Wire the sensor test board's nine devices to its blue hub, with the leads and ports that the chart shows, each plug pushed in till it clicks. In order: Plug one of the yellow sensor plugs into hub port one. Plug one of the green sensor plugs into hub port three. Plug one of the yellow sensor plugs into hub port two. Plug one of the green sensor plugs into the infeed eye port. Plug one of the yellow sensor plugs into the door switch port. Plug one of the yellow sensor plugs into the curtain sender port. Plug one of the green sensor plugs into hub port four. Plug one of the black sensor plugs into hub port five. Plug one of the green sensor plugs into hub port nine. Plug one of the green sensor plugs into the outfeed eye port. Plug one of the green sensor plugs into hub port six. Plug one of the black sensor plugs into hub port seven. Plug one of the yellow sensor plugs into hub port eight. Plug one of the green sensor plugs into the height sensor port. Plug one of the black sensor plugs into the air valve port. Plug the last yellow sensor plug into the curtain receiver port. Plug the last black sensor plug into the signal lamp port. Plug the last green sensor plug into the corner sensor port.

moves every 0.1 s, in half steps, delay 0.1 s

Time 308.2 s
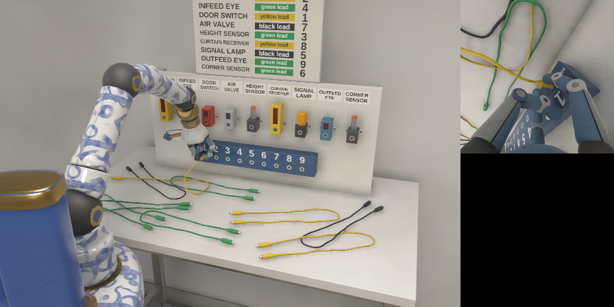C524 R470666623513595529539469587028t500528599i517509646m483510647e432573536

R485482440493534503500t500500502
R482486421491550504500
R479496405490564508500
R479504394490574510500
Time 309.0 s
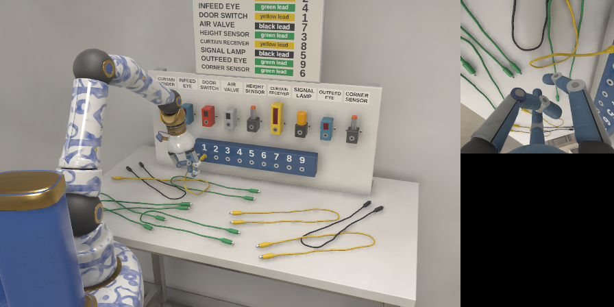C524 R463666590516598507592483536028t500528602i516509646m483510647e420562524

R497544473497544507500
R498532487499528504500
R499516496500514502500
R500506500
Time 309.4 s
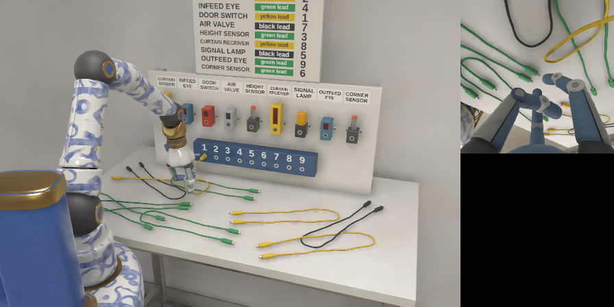C524 R462675583511599500599489503028t500528602i517509646m483510647e420564527

hold
hold
hold
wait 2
R484508497500496500500
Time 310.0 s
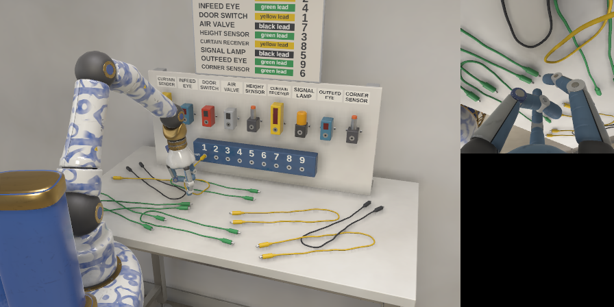C524 R462675583511599500599489501028t500528602i517509646m483510647e420564528

R471520494500490502500
R467532494500488502500
R471540494500490500500
R482536497
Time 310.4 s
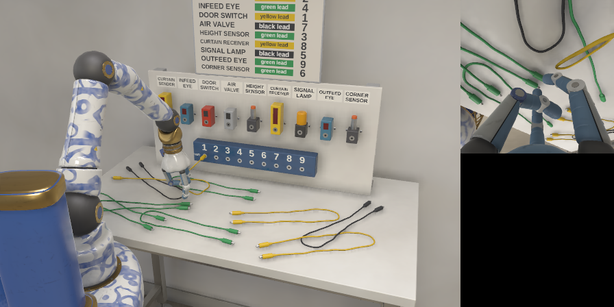C524 R457679582510599500599490507028t500528602i517509646m483510647e419564528

R492528499
R500516500
hold
hold
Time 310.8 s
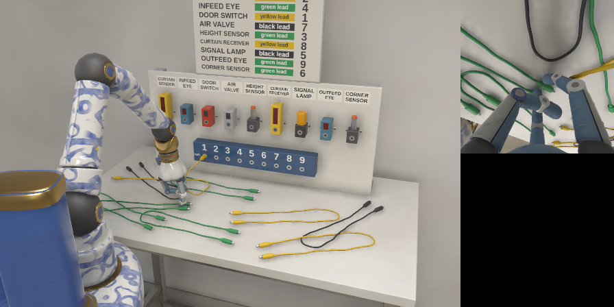C524 R455685582511599501599489509028t500528602i517509646m483510647e418566531

hold
hold
R500502500
R500504500
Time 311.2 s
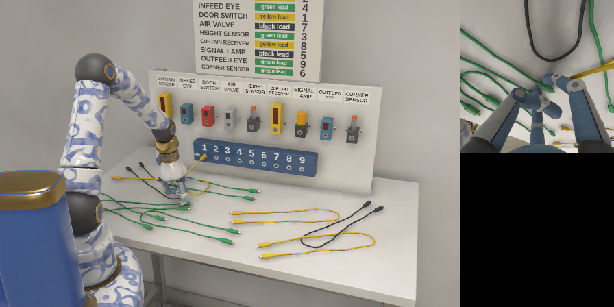C524 R455685582510599501599489509028t500528602i517509646m483510647e419566531

R500506500
hold
R500504498
R500504498
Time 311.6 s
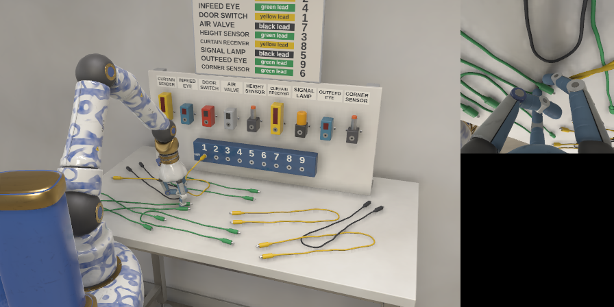C524 R455686582511599501599489509028t500528602i517509646m483510647e419567531

R500506500
R500500500
Ri500501501
hold
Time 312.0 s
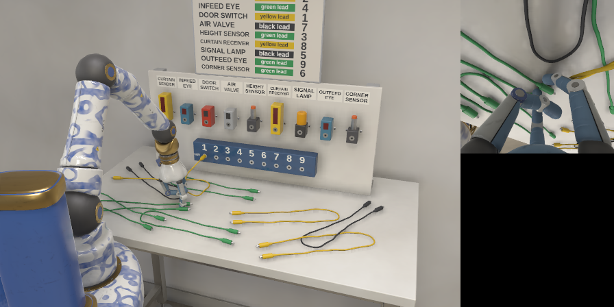C524 R455687582511599501599489509028t500528602i516509646m483510647e419567532

hold
Ri501501501
hold
hold
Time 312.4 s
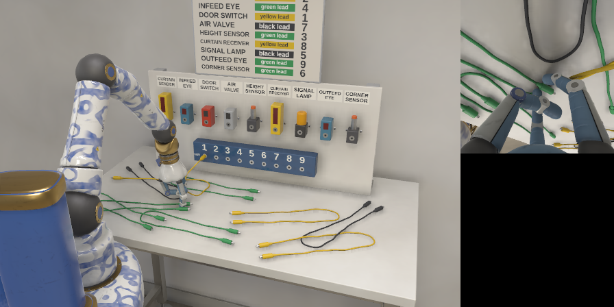C524 R455687582511599501599489509028t500528602i516509647m483510647e419567531

R498500498i501502500
R498498498
hold
Ri500500499
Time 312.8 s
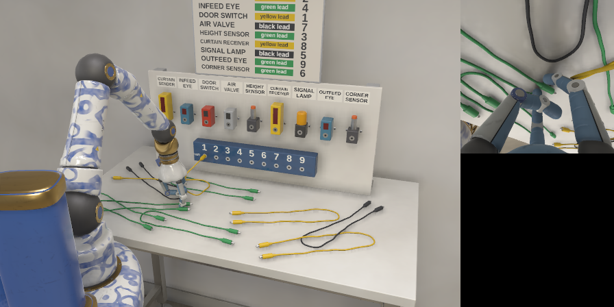C524 R455686582510599501599489509029t500528602i517511647m483510647e419566531

Ri500499500
hold
Ri500499500
hold
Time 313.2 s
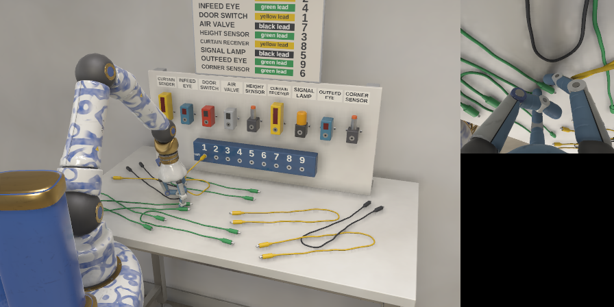C524 R455686582510599501599490509029t500528602i517510647m483510647e419566531

hold
Ri493496501m508496500
Ri485492492m515491492
Ri485492492m515491492
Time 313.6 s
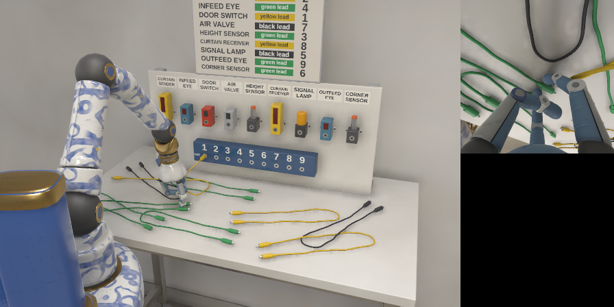C524 R455686582510599501599490509027t500528602i516509647m484509647e419566531

Ri486492491m514492491
Ri486493490m515494490
Ri485495490m515496490
Rm514498491
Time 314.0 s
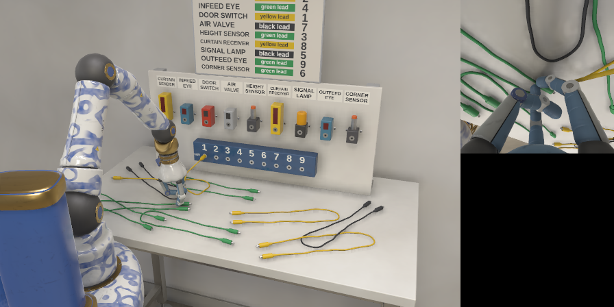C524 R455686582510599501599490509013t500528602i508502642m493500642e419566531

Rt500500498i486498492m514500492
Rt500500497
hold
hold
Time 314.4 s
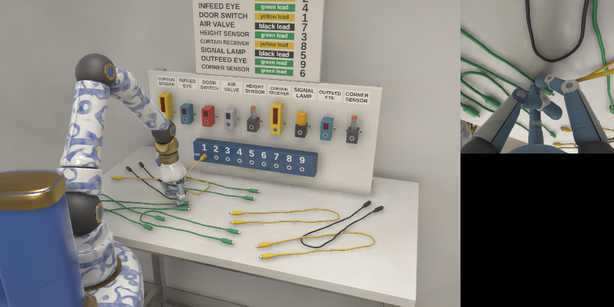C524 R455686582510599501599490509013t500528601i508501642m492499642e419566531

hold
R500492498
R500480498502498500500
R500464500502492502500
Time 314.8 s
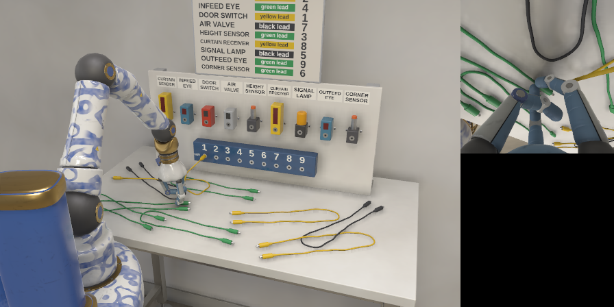C524 R455685581510599501599490509013t500528599i508501642m492499642e418566531

R504450503500484502500
R509438506500470500500
R517434509500456500500
R530438522500442502500
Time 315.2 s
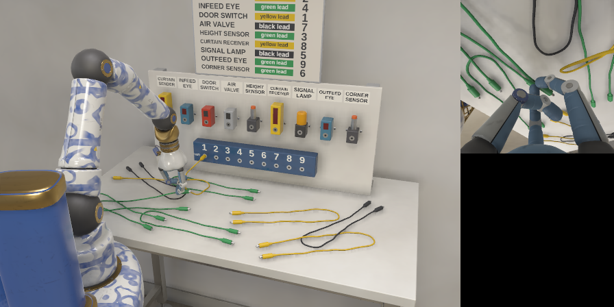C524 R455676582510599503597490521013t500528599i508501642m492499642e419562524

R546448535497434504500
R560460550498430502500
R568472558500430502500
R574482563500428502500
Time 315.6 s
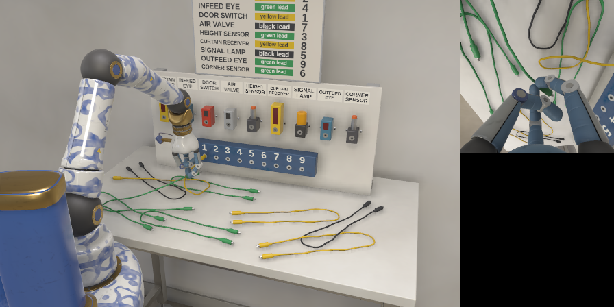C524 R466664590506600506574491567013t500528599i507501642m492499642e425562523

R575492565500430502500
R567502564500436500500
R556510557500444500500
R541516551500458500500
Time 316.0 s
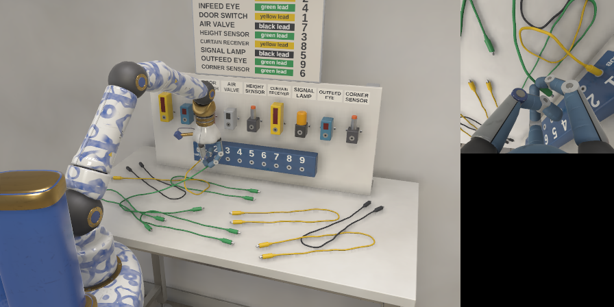C524 R481663603502600506534493594012t500528599i507501642m493499642e437572532

R529520542502474500500
R515518529502488498500
R507514518502496498500
R502506509
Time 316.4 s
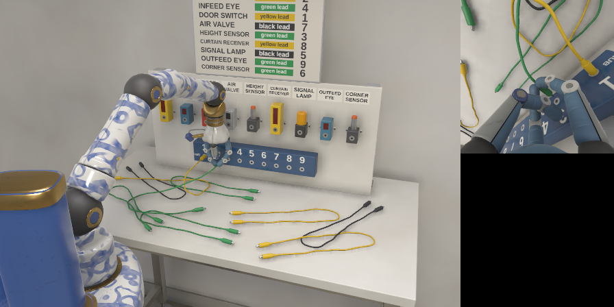C524 R486667611501600507518493598012t500528599i507501642m493499642e444582539

R502502502
hold
hold
hold
hold
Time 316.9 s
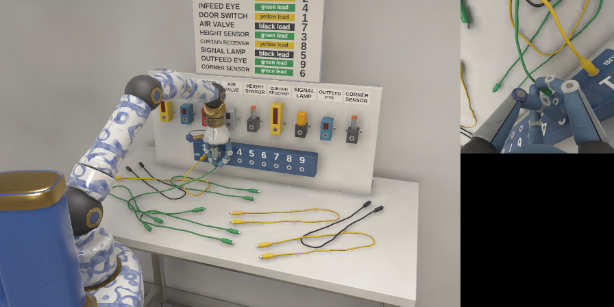C524 R486667612501600507518493598012t500528599i507501642m492499642e445583540

hold
hold
hold
R509500506500496500500
R517500509500494500500
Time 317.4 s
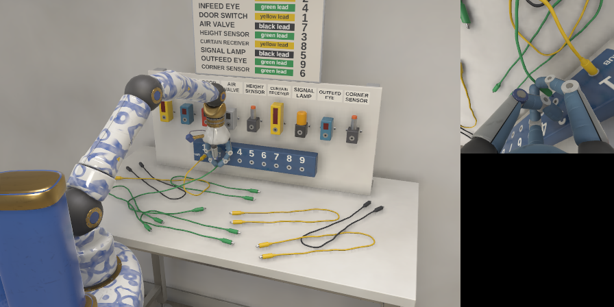C524 R486667612501600507518493598012t500528599i507501642m493499642e445583540

R518502512500494500500
R515500509500494500500
R511502508
R507504507
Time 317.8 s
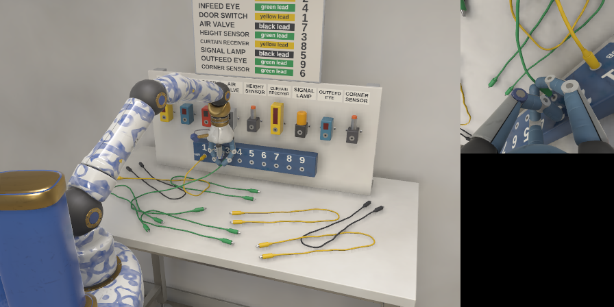C524 R490667614500600507514493599012t500528599i507501642m492499642e447586542

R505506507500500498500
R505504507
R505502507504500499500
R502498509508500500500
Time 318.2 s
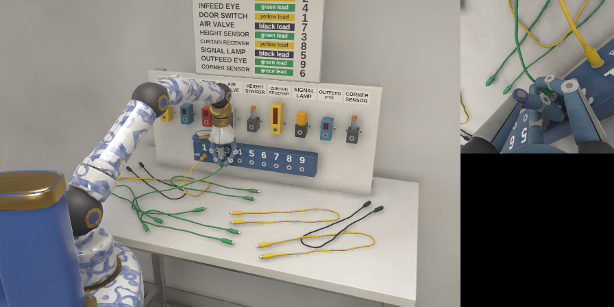C524 R491668615501600507513493599012t500528599i507501642m493498642e448588543

R503494507517500497500
R503494507521500498500
R503494505514500499500
R501496504506500499500
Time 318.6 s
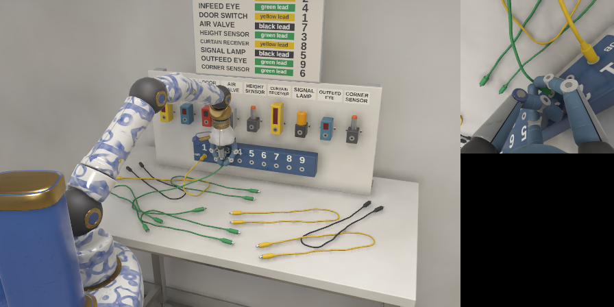C524 R491668616502598518513482598013t500528599i508498641m493496641e448584539

hold
Rt500500503
R501498504504500499500
R503496507514500499500
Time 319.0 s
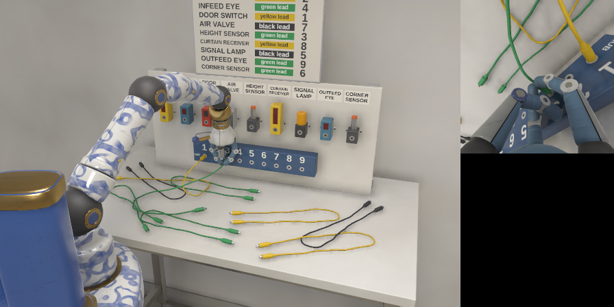C524 R491668616502598519513481597013t500528601i508498641m493495640e448583538

R504494511525500497500t500500499
R506492513521500498500t500500497m513505494
R505494515t500500498
R507498518502500498500
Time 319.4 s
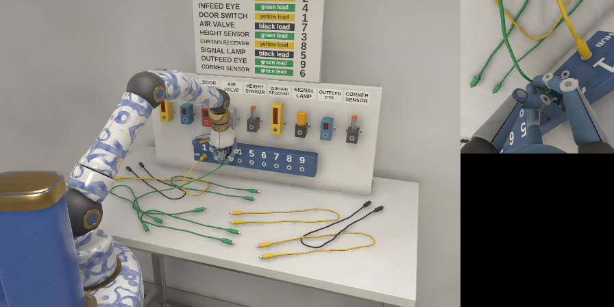C524 R492667617504595530513470595015t500528601i508496640m493493639e448579534

R507500518
hold
hold
R499498496
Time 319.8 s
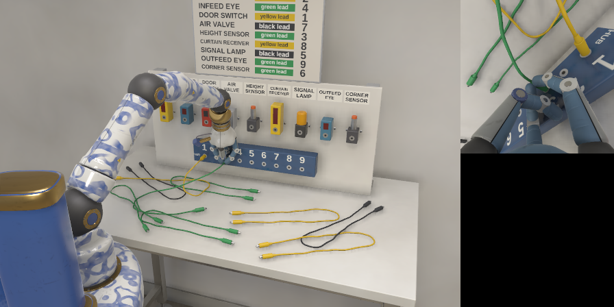C524 R492667618504595530513470595017t500528600i509495640m493491639e448580535

R495498485
R494498487
hold
R500498498
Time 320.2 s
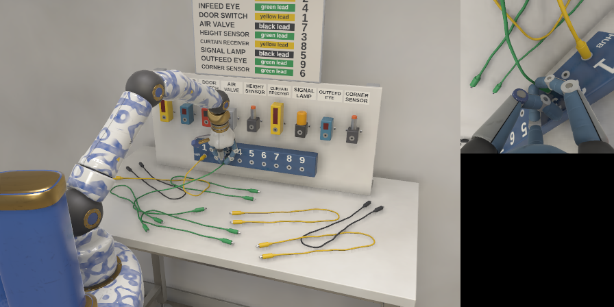C524 R491667617504595531513469594013t500528600i507501642m492498641e447578534

hold
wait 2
Rt500500501i507504499m492504500
Rm493504499
Rt500500502i507504499
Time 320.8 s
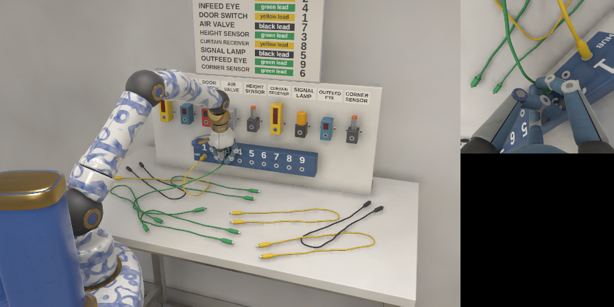C524 R492667616504595530513469594013t500528600i508502641m492498641e447578533

Ri510506503m490507503
Ri506505504m494507505
Rt500500498i502503504m498506504
Ri499501503m502503503
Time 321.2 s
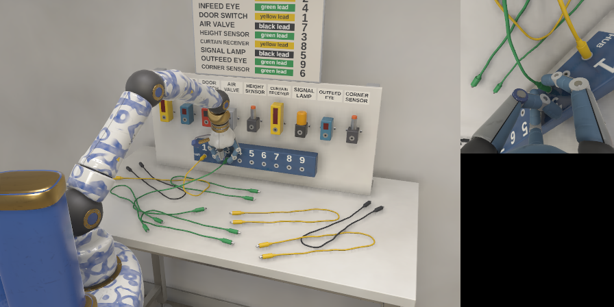C524 R492667616504595531513469594028t500528602i518508643m482506643e447578533

Ri498500502m502502502
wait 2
Rt500500501m501500500
hold
R500498500t500500502i500501501
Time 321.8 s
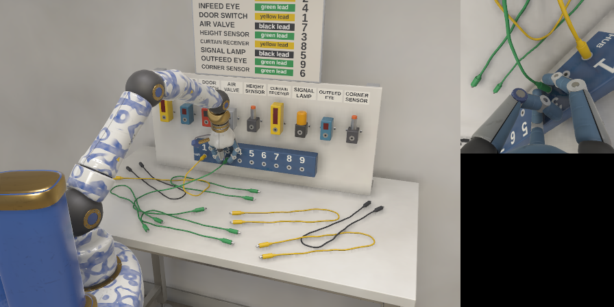C524 R492667616504595531513469594028t500528600i517509646m483510647e447578533

R499494496t500500502
R498488489
R495482481500494500500
R495478473498486502500
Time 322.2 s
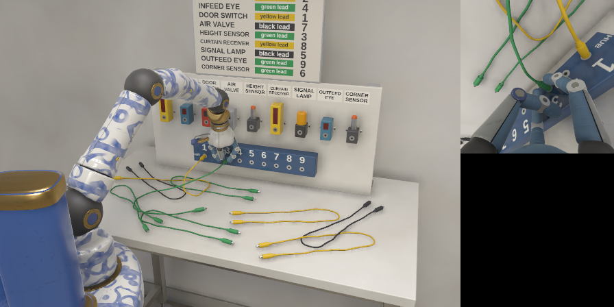C524 R491665615504595531512469594028t500528602i517510647m483509646e447577532

R499480463496472501500
R505486454494460501500
R510494447492444500500
R515502440490434500500
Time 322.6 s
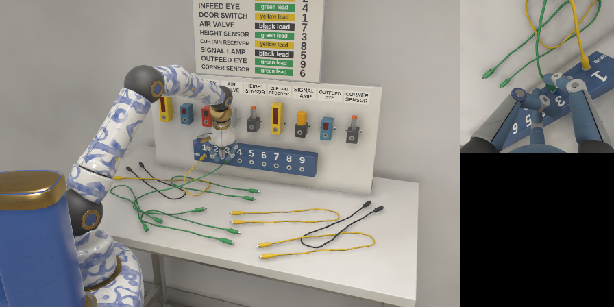C524 R491662607498596528490472596028t500528602i517510647m483509646e449573527

R523506431488428498500
R527508424491428496500
R528512418491428496500
R528516418491426494500
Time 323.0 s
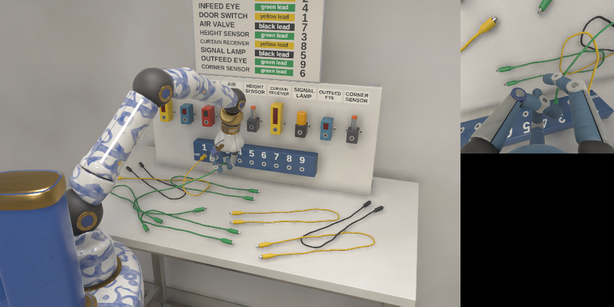C524 R495663591489598517444479580028t500528602i517510647m483509646e455573521

R524522425491426492500
R522526435494428491500
R521532445494428491500
R517532452496428491500
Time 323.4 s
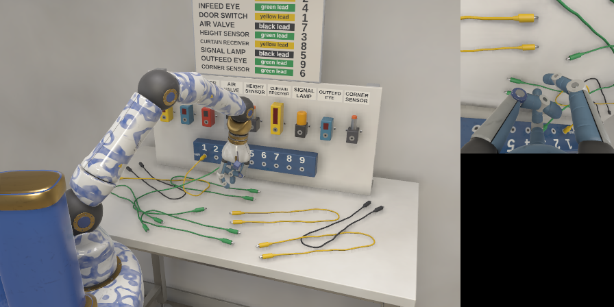C524 R500668576489599506410487541028t500528602i517510647m483509646e459573515

R513530462498436491500
R509526471498446491500
R507518483499462494500
R504512491499476496500
